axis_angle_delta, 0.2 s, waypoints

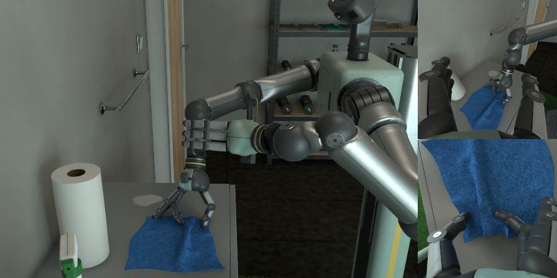R 549 309 879, 8 50 -86, 99 -17 -1, 44, tips 0 -40 144, 23 95 136, 0 21 143, -23 98 133. L 479 398 1173, 67 -71 -22, -74 -62 -27, 126, tips 0 76 145, 23 -74 147, 0 -74 147, -23 -74 147. Camera 451 1320 1527, 4 -93 -37, -100 -4 0

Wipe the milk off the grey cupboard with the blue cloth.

right position: 0.4 -0.3 -0.8; rotation: -0.92 -0.39 0.05 1.0; gripper: 4.8; thumb: 0.0 0.2 0.1; index: 0.0 0.5 -0.4; middle: 0.0 1.3 0.3; ring: 0.0 0.1 -0.1
left position: 0.2 0.0 0.0
